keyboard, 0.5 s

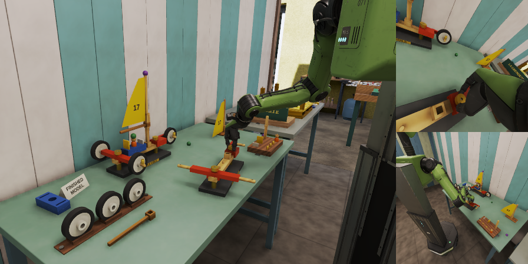R 155 392 1035, 3 100 -1, -31 2 95, 9, tips 12 31 125, 20 66 125, 6 45 70, -10 42 61. Base. Camera 493, 1 31 95, 100 -3 0

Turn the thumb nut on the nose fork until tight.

> z8 thumb -3 -24 5 index -5 23 6
